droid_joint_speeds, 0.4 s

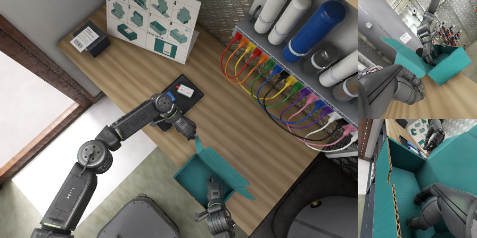R joints 62 32 -85 95 46 -46 28, 537 -25 16, 5 0 -100, 72 69 4, 38, tips 12 14 104, 20 64 105, 6 64 105, -8 34 55, -18 33 50. L joints 73 30 -79 37 137 -76 -93, 621 189 97, 1 -33 -94, -6 94 -33, 3, tips 13 -29 105, 20 -45 106, 5 -44 106, -8 -34 56, -18 -33 50. Torso joints 706. Base. Camera 492 118 1059, 16 15 -98, 70 -72 0

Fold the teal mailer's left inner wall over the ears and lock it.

[0.00, 0.00, 0.00, 0.00, 0.00, 0.00, 0.00, 0.54, 0.000, 0.000, 0.000, 0.000, 0.000, 0.000, 0.000, 0.000, 0.000, 0.000, 0.000, 0.000, 0.000, 0.000, 0.000, -0.05, 0.22, -0.05, 0.61, -0.02, 0.31, 0.23, 1.00, 0.000, -0.016, -0.002, -0.001, 0.004, -0.001, 0.000, 0.006, -0.002, 0.000, 0.000, 0.000, 0.000, 0.000, 0.000, 0.001, 0.000, 0.000, 0.000]
